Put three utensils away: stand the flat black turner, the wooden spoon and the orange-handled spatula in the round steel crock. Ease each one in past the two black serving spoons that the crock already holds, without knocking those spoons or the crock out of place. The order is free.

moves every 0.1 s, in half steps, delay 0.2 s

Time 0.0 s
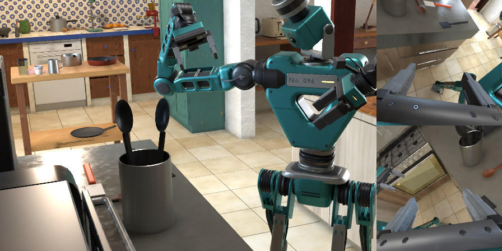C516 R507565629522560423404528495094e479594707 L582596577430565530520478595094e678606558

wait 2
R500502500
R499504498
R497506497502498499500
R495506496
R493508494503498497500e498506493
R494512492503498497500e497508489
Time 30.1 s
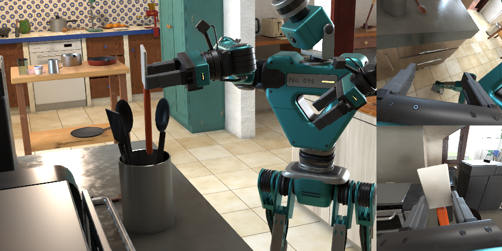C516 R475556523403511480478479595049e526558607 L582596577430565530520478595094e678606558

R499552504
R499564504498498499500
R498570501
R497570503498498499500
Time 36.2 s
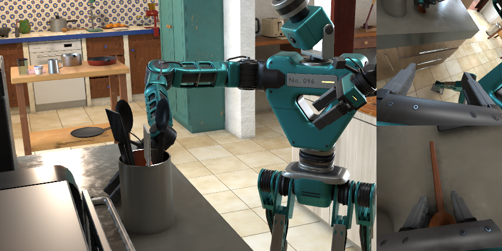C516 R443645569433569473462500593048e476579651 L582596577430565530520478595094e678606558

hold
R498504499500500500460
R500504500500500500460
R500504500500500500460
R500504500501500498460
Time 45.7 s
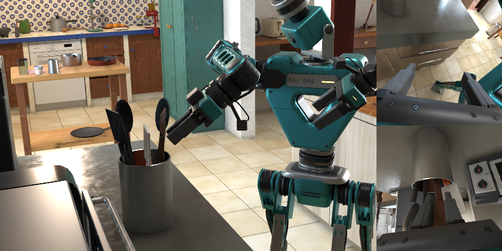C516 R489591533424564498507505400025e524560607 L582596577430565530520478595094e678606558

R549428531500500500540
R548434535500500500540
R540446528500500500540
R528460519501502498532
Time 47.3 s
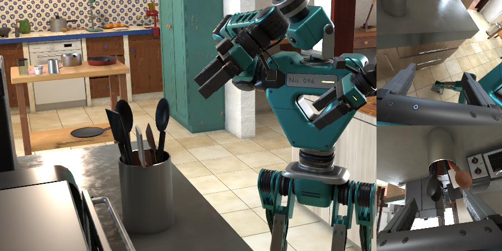C516 R505567542424565498507505400094e530543614 L582596577430565530520478595094e678606558

hold
hold
hold
hold
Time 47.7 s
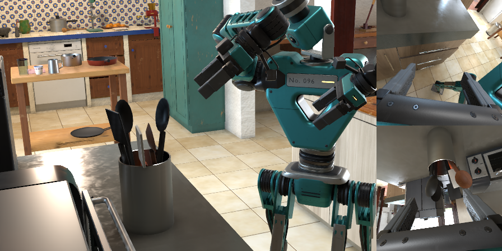C516 R505567542424565498507505400094e530543614 L582596577430565530520478595094e678606558

done
